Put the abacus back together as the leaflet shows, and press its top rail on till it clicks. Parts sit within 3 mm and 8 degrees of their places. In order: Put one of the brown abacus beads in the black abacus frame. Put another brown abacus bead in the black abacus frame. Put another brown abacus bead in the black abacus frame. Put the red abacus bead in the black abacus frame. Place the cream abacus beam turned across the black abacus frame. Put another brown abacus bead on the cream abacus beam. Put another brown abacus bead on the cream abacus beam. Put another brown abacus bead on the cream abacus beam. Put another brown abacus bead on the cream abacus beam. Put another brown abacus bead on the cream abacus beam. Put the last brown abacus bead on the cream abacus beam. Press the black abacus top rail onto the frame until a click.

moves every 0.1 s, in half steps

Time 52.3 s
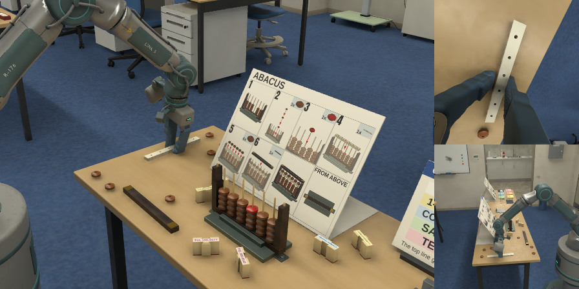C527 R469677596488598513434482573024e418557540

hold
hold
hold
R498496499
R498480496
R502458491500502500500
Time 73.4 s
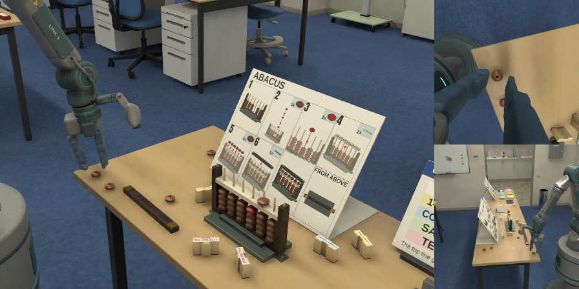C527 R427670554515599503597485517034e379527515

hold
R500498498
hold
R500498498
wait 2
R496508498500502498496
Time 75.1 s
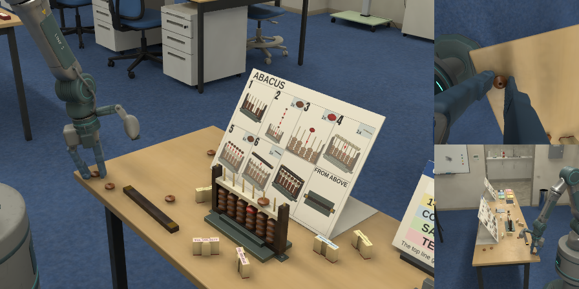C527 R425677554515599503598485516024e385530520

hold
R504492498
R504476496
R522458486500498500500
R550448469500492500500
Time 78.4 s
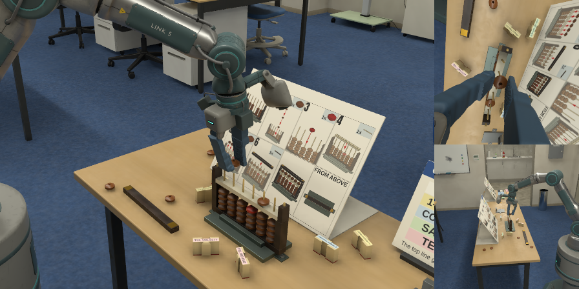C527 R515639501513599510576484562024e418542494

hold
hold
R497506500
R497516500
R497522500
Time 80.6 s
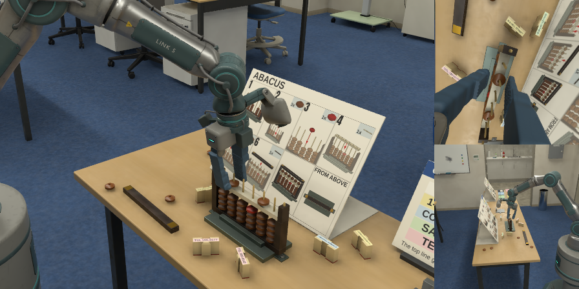C527 R516648502513599510576484562034e421544494

R488432506500498500500
R467436515500494500500
R436466530500488500500
R413494542500484500500
R406510548499482502500
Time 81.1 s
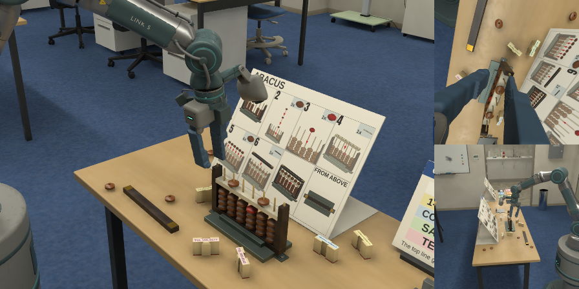C527 R501639509512599511570484569034e409536496

R406520546499482502500
R407528545501484501500
R410534543501484501500
R412538544500484500500
R413540544500484500500
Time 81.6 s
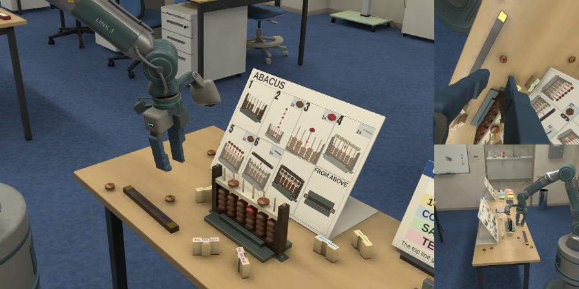C527 R477648521510599512558484580034e395530499

R413540543500484503500
R413542542500484503500
R412542543501484502500
R412542542501484502500
R414542540501484502500
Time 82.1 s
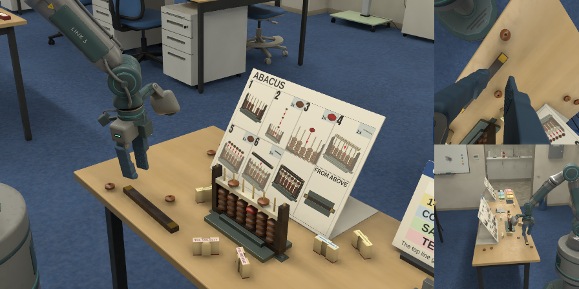C527 R454660533508599513546485588034e388527503

R415542541500484500500
R415540540500484500500
R428534534501486502500
R450522525503490501500
R471512513
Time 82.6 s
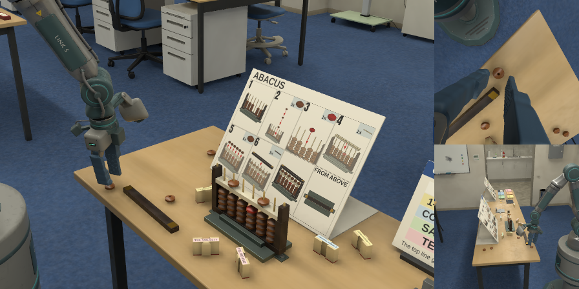C527 R436670542506599514535485592034e385527507

hold
hold
hold
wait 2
R499498498
hold
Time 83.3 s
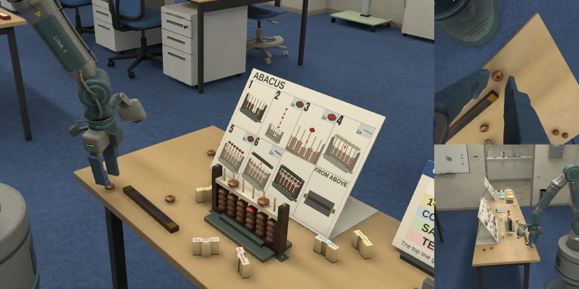C527 R436670542506599515535484592034e385527507

hold
hold
R499508498500500500497
R499520498
R499528498
R499528498
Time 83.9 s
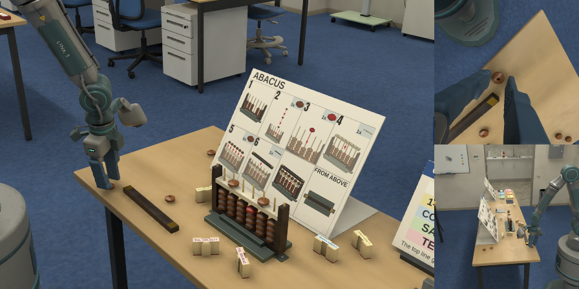C527 R436674542506599515535484592031e389529509

R498522496
R498516496
hold
hold
R500504500500498500482
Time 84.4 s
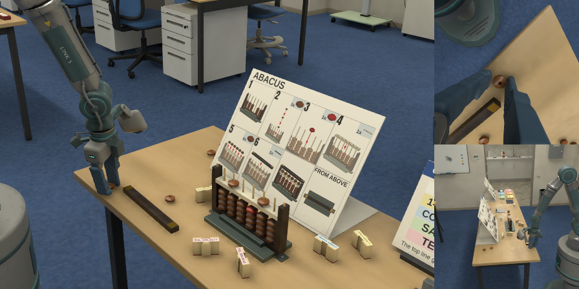C527 R436677541505599514535485592030e392530511

hold
R500502500502500499500
hold
hold
hold
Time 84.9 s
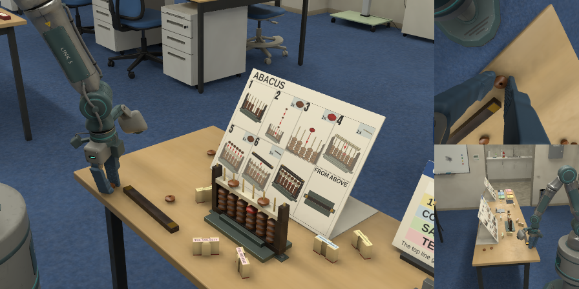C527 R436677541505599514535485592022e392530511

R500492500
R502474499
R521454489500504500500
R551442471500510500500
R578442458500514500500
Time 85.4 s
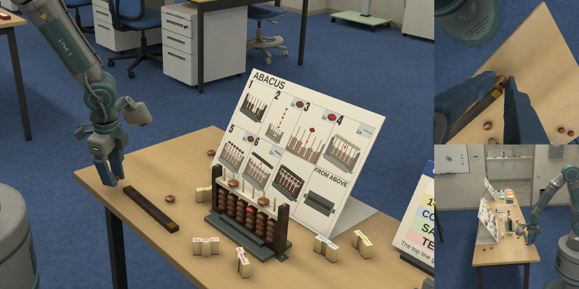C527 R441669538506599515538484591022e388528506

R588446453500516500500
R590448451499516498500
R587448451499516498500
R590448451497516499500
R590450452497516499500
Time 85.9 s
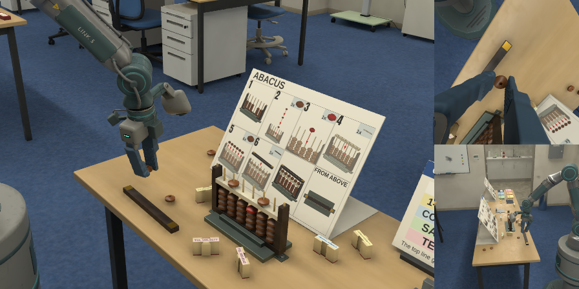C527 R465655525507599514551484584022e391528501

R589450454499516498500
R589450453499516498500
R591452450499516498500
R593460450499516498500
R593468448500516497500
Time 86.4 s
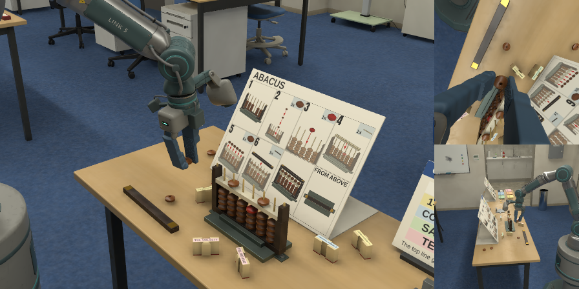C527 R491643512509599512563485576022e402532497

R596476447500518497500
R597482447499518499500
R596488448499518499500
R582490455500516497500
R560492469500510497500
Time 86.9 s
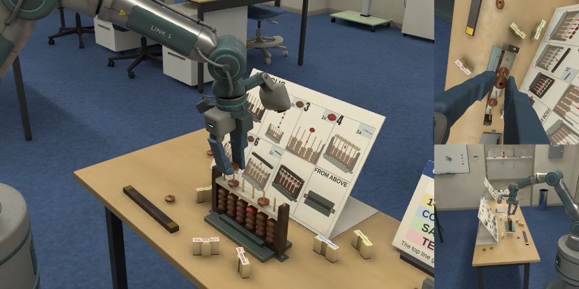C527 R516639498511599511575485565022e419543492

R534492483500506497500
hold
hold
R496498502
hold
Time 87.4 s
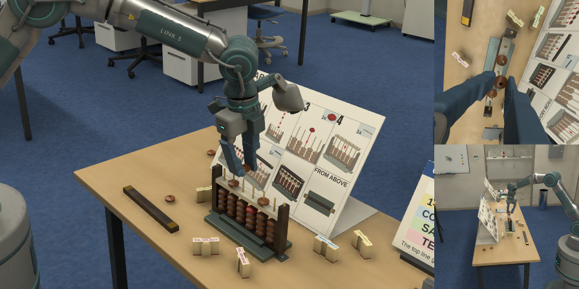C527 R521638495512599510576484563022e422545491

hold
hold
R496496502
hold
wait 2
R498508499
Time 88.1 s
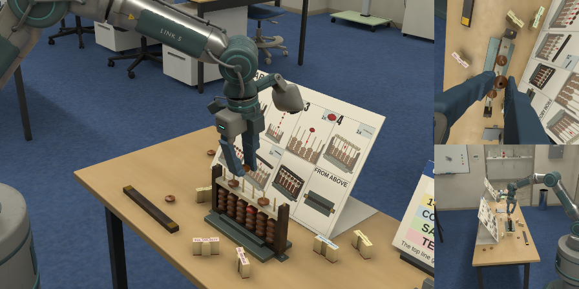C527 R521638496512599510576484563022e422545492

R497516498
R497522498
R497522500
R497528500
R497532500
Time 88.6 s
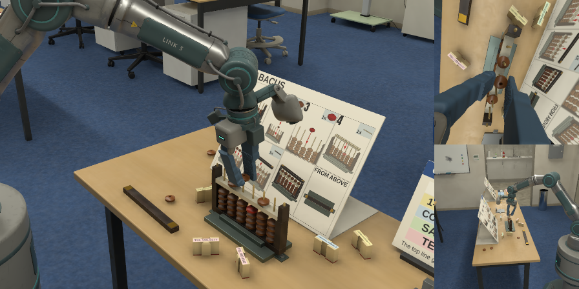C527 R520645495512599510576484563022e424547491

R497530500
R497526500
R497514500
hold
R497496500
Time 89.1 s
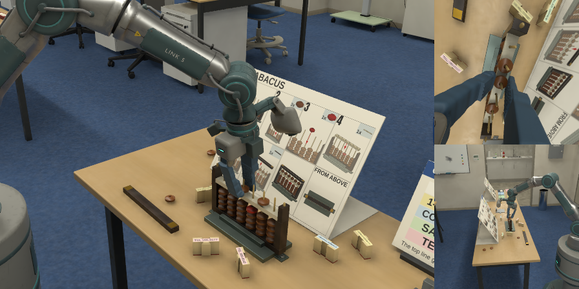C527 R520651495512599510576484563022e426548491

hold
R497498500500500500511
hold
hold
hold
R499494502
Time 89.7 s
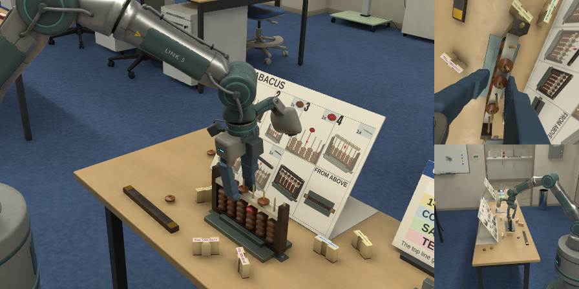C527 R520651495512599510576484563034e426548491

R499478502
R498458503
R490438510
R476430519
R447452538
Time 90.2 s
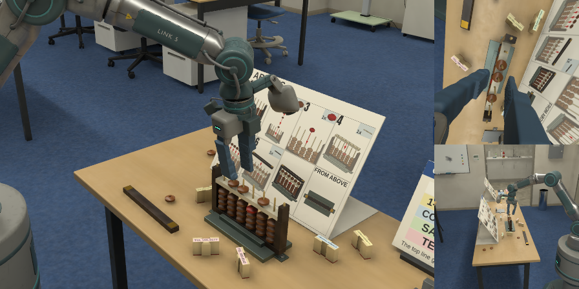C527 R519640497512599510576484563034e421544492

R418484554
R408506561
R409516562
R415534559
R420550555
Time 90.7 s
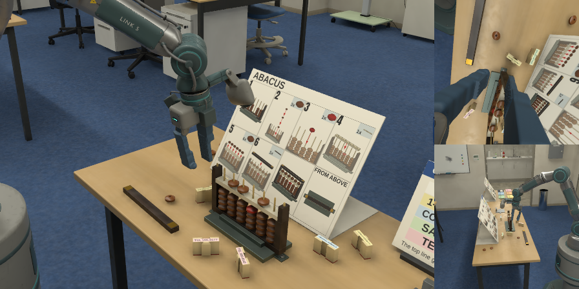C527 R494644514513599510576484563034e405534498

R430568548
R440578541
R447586535
R451584533
R461564526500500500500
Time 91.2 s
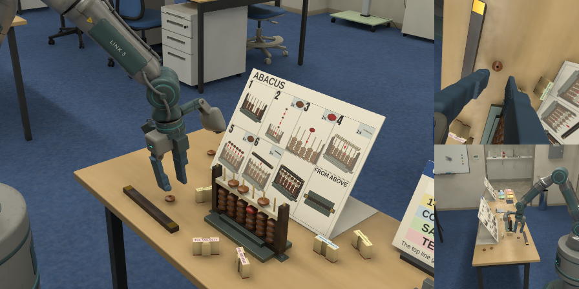C527 R480666525512599510576484563034e405535503

R475542517
R487518508
hold
hold
hold
hold
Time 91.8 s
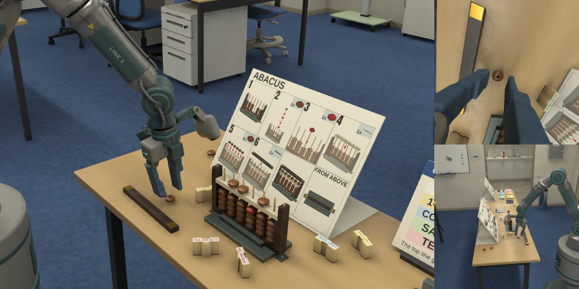C527 R478670526512599510576484563034e407536505

hold
R497508500500500500497
R498520499
R498528499
R498528499
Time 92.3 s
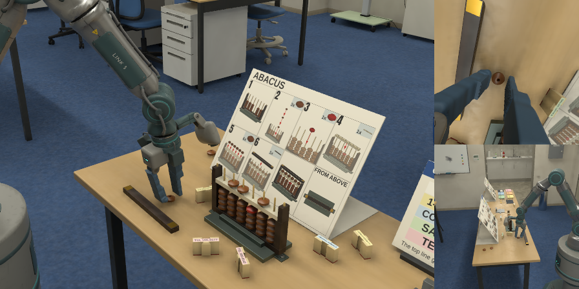C527 R478675526512599510576484563031e410538506

R496522499
R497514498
R497506498
hold
R498504499500500500483
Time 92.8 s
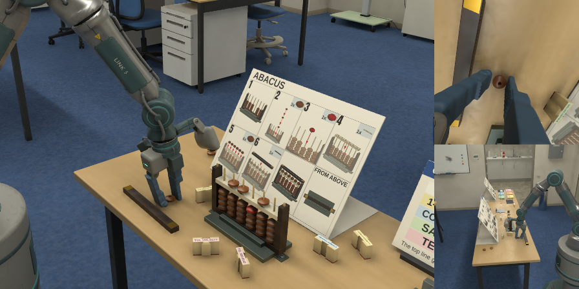C527 R477677526512599510576485563030e412539506

hold
hold
R500502503
R499492502
R502472501
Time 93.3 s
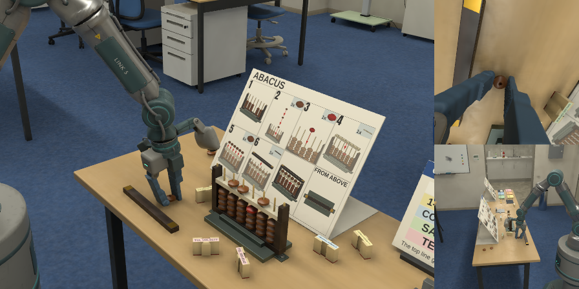C527 R478677526512599510576485563024e412539506

R512444494
R527416483
R542404476
R550402472
R555406469
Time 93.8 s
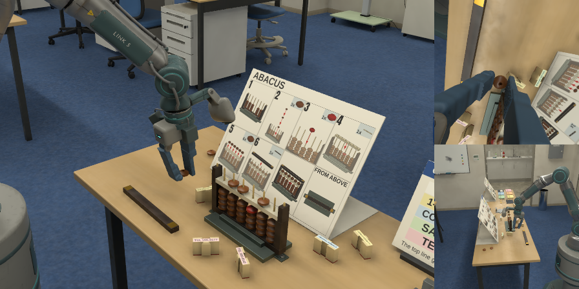C527 R488654520512599510576485563024e405534501

R562412466
R571426461
R582446456
R578468458
R558484468
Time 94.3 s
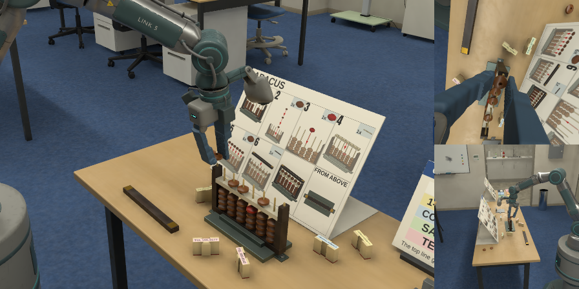C527 R507639510511599510576485563024e411538497

R532492481
R512494494
R501498498
hold
hold
hold
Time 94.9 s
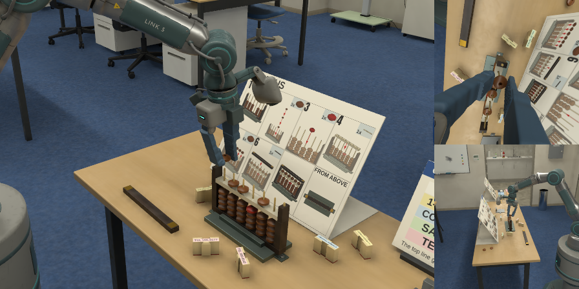C527 R511639508512599510576485563024e414540496

R497506500498500503500
R497516500496500505500
R496522502
R496522502
R496528499
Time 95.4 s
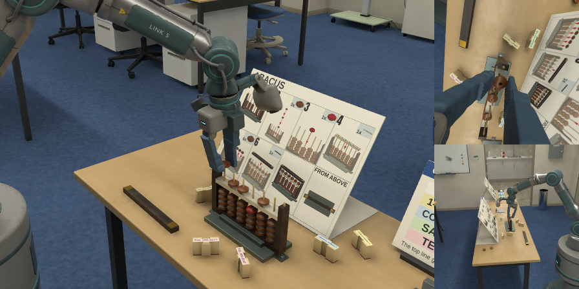C527 R510643508510599508577487563024e417541497

R497532500
R497532500
R497526500
R497514500
hold
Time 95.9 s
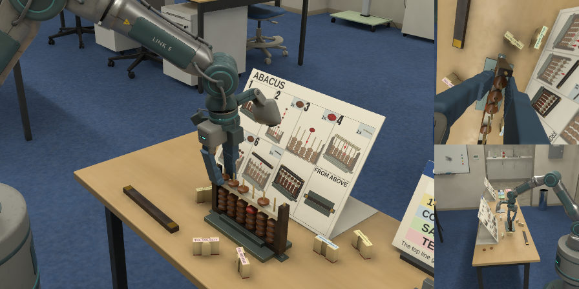C527 R510651508510599508577487563024e420543497

hold
R497496500498500499510
hold
R499496502500500500500
R497498500
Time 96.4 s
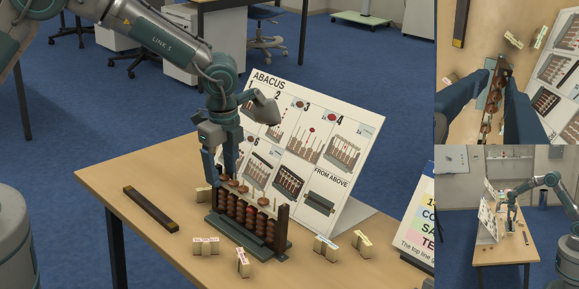C527 R510651508510599508577487563034e420543497

R497494500
R499478502
R499458504
R498436516
R496422532500498500500
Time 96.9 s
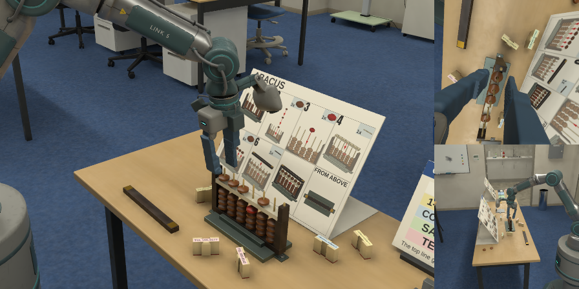C527 R510641510510599508577487563034e417541498

R492436564500496500500
R488462592500494500500
R487480609501494498500
R486484611501494498500
R486484612501492498500
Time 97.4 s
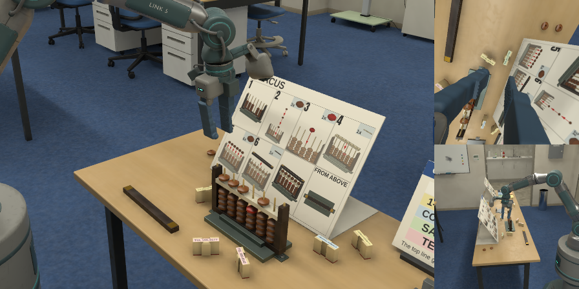C527 R508633536510599508573487567034e413540506

R486484611503492500500
R487484610503494500500
R486486610503494500500
R486488611501492499500
R486490610501492499500
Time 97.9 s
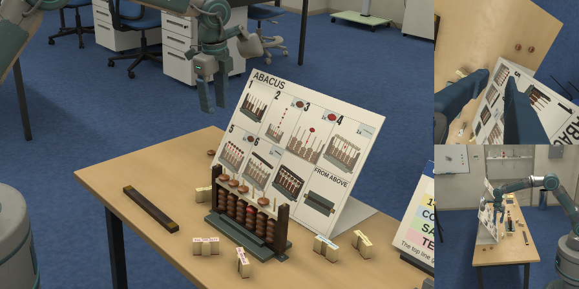C527 R505630566510599510568486572034e414543519

R488500606503494500500
R489516598504494499500
R491548578503494497500
R491578557501496499500
R495598532
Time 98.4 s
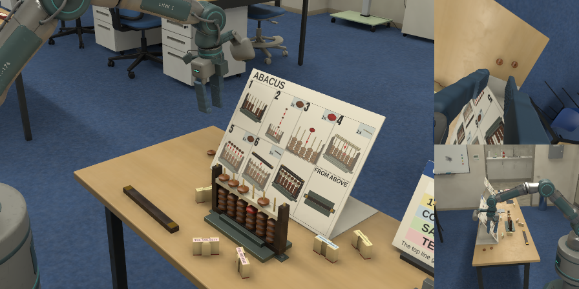C527 R503642588510599511565485575034e418551531

R498604516
R497606506
R497602506
R497578503501498499500
R499550501
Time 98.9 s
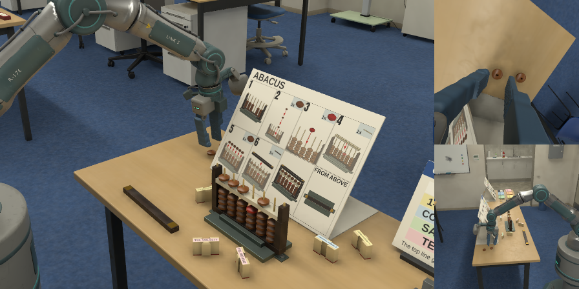C527 R503668590510599511564485575034e424560536

R499520499
hold
R499498499
hold
hold
hold
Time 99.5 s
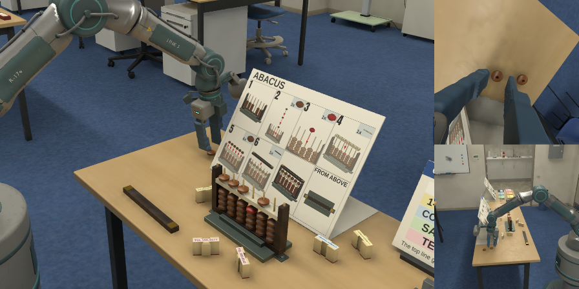C527 R503670590510599512564484575034e425561537

hold
R499496496
hold
hold
hold
R499508499500500500496
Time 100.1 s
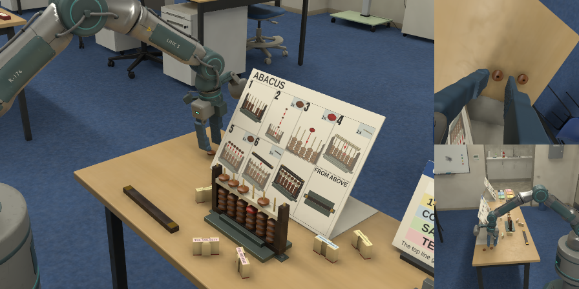C527 R503670590510599512564484575034e425561536

R499518499
R499526499
R497526497
R497522497
R497514497
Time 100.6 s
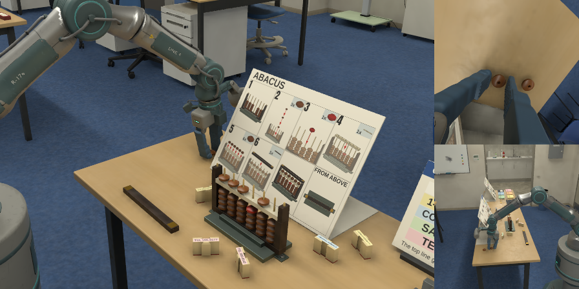C527 R503677589510599512564484575030e427564538

R497506497
R499502499500500500482
R499502499
hold
hold
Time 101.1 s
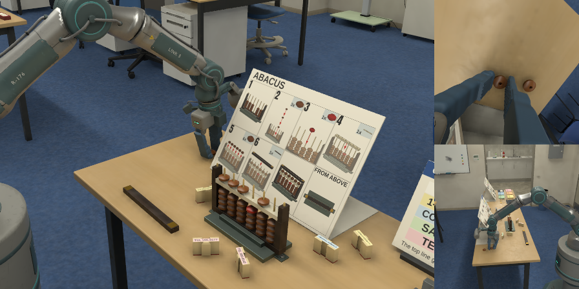C527 R502677589510599511564485575024e427564538

hold
hold
R500498500
R500482500
R499462499
R499428499
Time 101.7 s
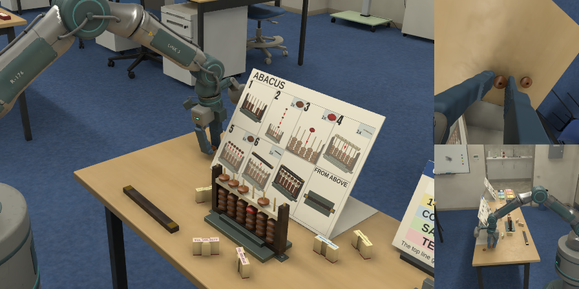C527 R502672589510599512564485575024e426562537

R499406499
R499392499
R499392499
R500392494
R500396486
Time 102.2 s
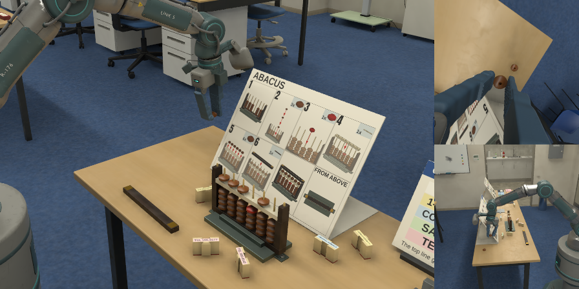C527 R503644588511599512564484575024e419553532

R506406466500502500500
R513422447500504500500
R517452428501504501500
R516478417501504501500
R520494407500506500500
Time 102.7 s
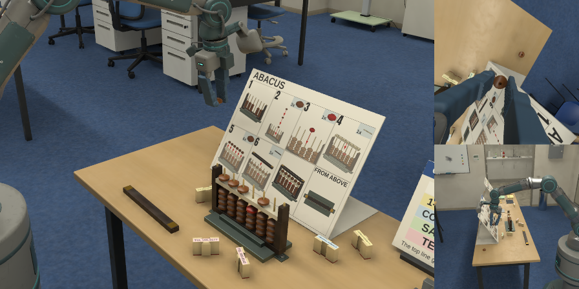C527 R507630571510599512567484573024e416546523

R522500398
R523502395497504500500
R523504395497506500500
R524506396499506499500
R522508396500506500500
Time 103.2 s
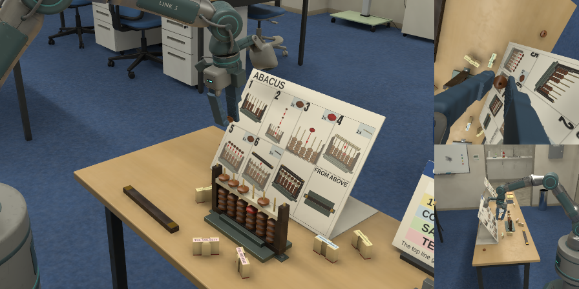C527 R513632543511599511570484570024e417544511

R521508395500506500500
R522510397
R520510396497504500500
R522510398497506500500
R522508399498506499500
